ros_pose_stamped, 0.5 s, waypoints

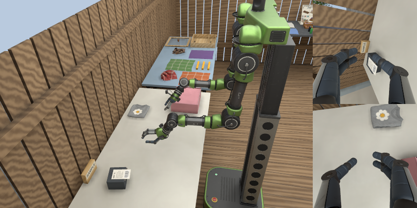R 582 -112 192, 57 0 -82, 0 -100 0, 37, tips 0 -28 146, 12 26 147, -12 26 146. L 632 292 211, 91 18 -38, -37 -8 -93, 35, tips 0 27 145, 12 -25 147, -12 -26 147. Base. Camera 195 1412 1299, 24 -79 -56, -97 -25 -7
right_pose: {position: {x: 0.5821, y: -0.1125, z: 0.1923}, orientation: {x: 0.954, y: 0.000, z: 0.301, w: 0.000}}
right_gripper: {position: 0.0369}
right_thumb: {thumb_x: 0.0000, thumb_y: -0.0276, thumb_z: 0.1459}
right_index: {index_x: 0.0115, index_y: 0.0264, index_z: 0.1471}
right_middle: {middle_x: -0.0115, middle_y: 0.0262, middle_z: 0.1463}
left_pose: {position: {x: 0.6322, y: 0.2918, z: 0.2106}, orientation: {x: -0.645, y: 0.523, z: -0.354, w: 0.431}}
left_gripper: {position: 0.0349}
left_thumb: {thumb_x: 0.0000, thumb_y: 0.0266, thumb_z: 0.1454}
left_index: {index_x: 0.0115, index_y: -0.0253, index_z: 0.1468}
left_middle: {middle_x: -0.0115, middle_y: -0.0255, middle_z: 0.1467}
base: {forward: 0.0000, left: 0.0000, turn_left: 0.000}

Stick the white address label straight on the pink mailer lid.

right_gripper: {position: 0.0364}
right_thumb: {thumb_x: 0.0000, thumb_y: -0.0283, thumb_z: 0.1450}
right_index: {index_x: 0.0115, index_y: 0.0271, index_z: 0.1472}
right_middle: {middle_x: -0.0115, middle_y: 0.0264, middle_z: 0.1462}
left_pose: {position: {x: 0.6322, y: 0.2918, z: 0.2106}, orientation: {x: -0.645, y: 0.522, z: -0.356, w: 0.430}}
left_gripper: {position: 0.0338}
left_thumb: {thumb_x: 0.0000, thumb_y: 0.0258, thumb_z: 0.1453}
left_index: {index_x: 0.0115, index_y: -0.0247, index_z: 0.1467}
left_middle: {middle_x: -0.0115, middle_y: -0.0249, middle_z: 0.1466}
base: {forward: 0.0266, left: 0.1126, turn_left: -0.001}
